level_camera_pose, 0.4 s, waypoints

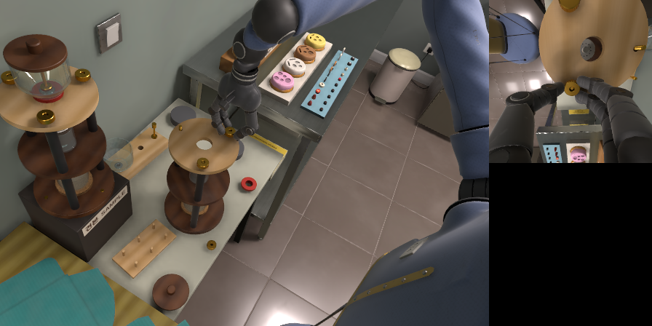R 98 719 688, 0 100 0, -82 0 57, 20, tips 0 -22 176, 15 20 178, -15 21 178. Camera 1816, 14 77 62, 98 -18 0
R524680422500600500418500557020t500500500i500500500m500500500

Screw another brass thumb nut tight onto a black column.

R524680422499600500416500554025t500497500i500503500m500503500
